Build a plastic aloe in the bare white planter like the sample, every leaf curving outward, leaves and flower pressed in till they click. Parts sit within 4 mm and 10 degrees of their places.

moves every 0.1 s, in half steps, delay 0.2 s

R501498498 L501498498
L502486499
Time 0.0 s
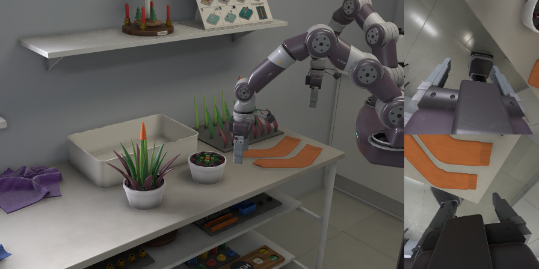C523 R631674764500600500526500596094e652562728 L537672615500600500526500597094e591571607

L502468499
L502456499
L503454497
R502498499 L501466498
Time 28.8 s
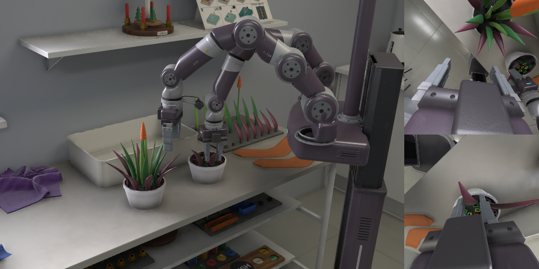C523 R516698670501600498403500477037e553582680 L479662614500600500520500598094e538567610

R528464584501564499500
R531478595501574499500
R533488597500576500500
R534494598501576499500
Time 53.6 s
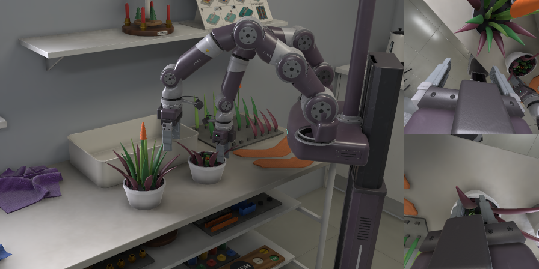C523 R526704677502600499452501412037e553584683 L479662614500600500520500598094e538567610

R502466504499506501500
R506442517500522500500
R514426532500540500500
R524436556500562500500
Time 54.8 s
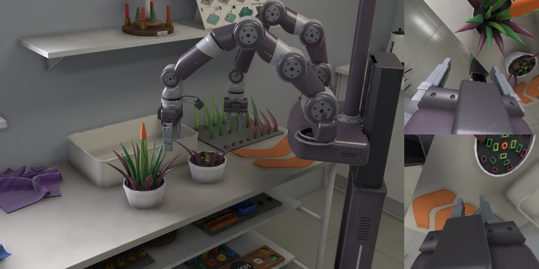C523 R540685713499600498402500520037e569565707 L479662614500600500520500598094e538567610

R540504595503586497500
R538504594503586497500
R537504592503586500500
R538504594503586500500
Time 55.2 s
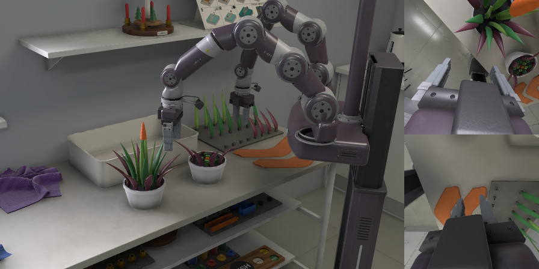C523 R548686733499600498434501575037e573566720 L479662615500600500520500598094e538567610

R540502595501586499500
R540502592500586497500
R538504594503586497500
R538506594503584497500
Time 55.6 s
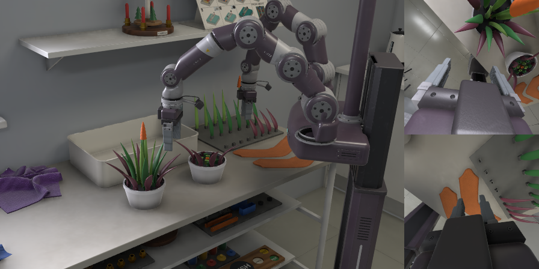C523 R556687753499600499493501600037e579568732 L479662615500600500520500598094e538567610

R538506594501586499500
R540510592501586499500
R540518592501580499500
R534530581501560499500
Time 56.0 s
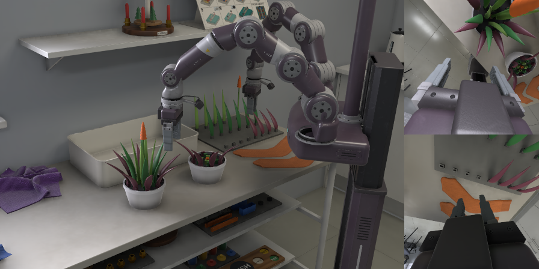C523 R564688773500600499554501584037e584572743 L479662615500600500520500598094e538567610

R526538563501536499500
R518538536503518500500
R509532511
R503518500
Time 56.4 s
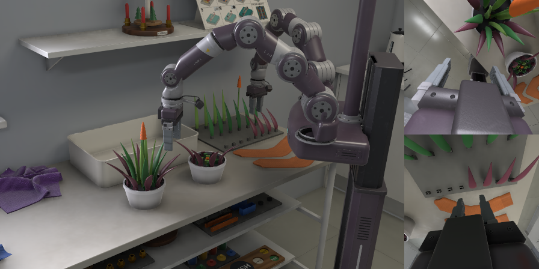C523 R569695787500600499577501564037e586579752 L480662615500600500520500598094e538567610

R500506497
hold
R501500499
hold
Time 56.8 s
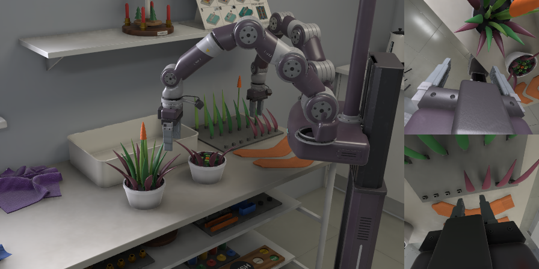C523 R569699788500600500578500563037e586583754 L479662615500600500520500598094e538567610

hold
hold
hold
R501496496
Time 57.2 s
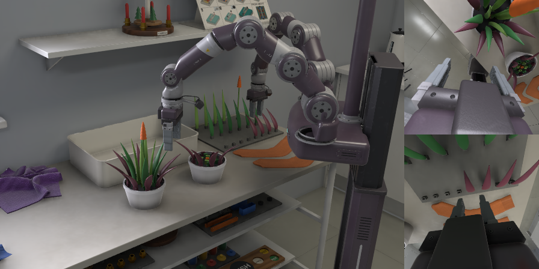C523 R569699788500600500578500563037e586583754 L479662615500600500520500598094e538567610

hold
R501498496
hold
hold
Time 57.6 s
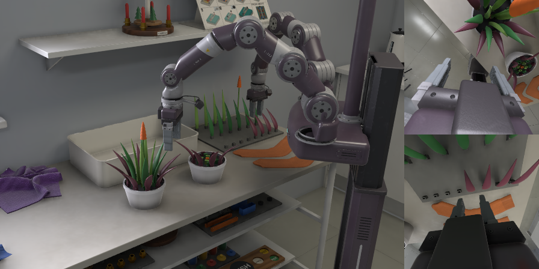C523 R569699787500600500578500563037e586583754 L479662615500600500520500598094e538567610

hold
R501508499
R501524499
R501548499
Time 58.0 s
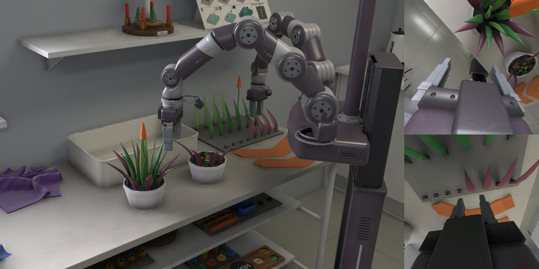C523 R569700787500600500578500563037e585584754 L480662615500600500520500598094e538567610

R501566499
R501572499
R501568499
R501546499
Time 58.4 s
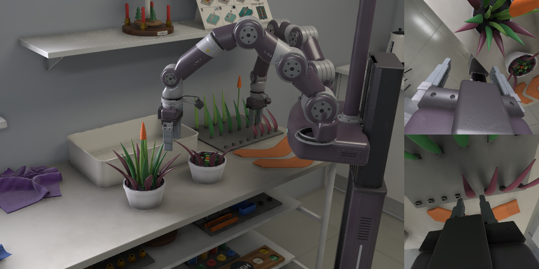C523 R569713787500600499578500563037e583595759 L479662615500600500520500598094e538567610

R503524497
R503508497
hold
hold
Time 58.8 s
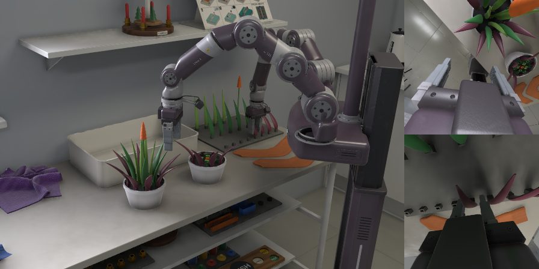C523 R569720787500600500578500563037e582601760 L480662615500600500520500598094e538567610

R501498499500500500463
hold
hold
hold
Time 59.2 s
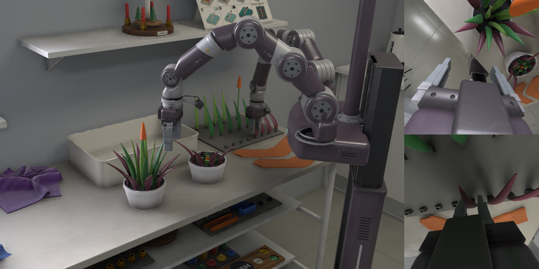C523 R569720788500600500578500563023e582601760 L479662615500600500520500598094e538567610

R501496499
R501490499501500501500
R501480499504500501500
R501464499
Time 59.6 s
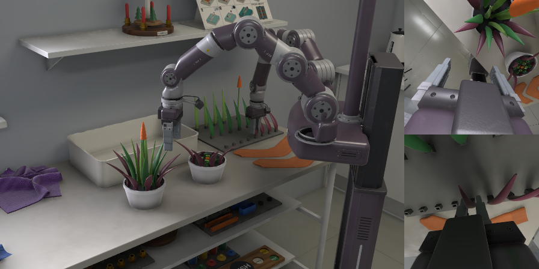C523 R569720788500600500578500563021e583600760 L479662615500600500520500598094e538567610

R501454496
R500460497
R501476499
R501488499
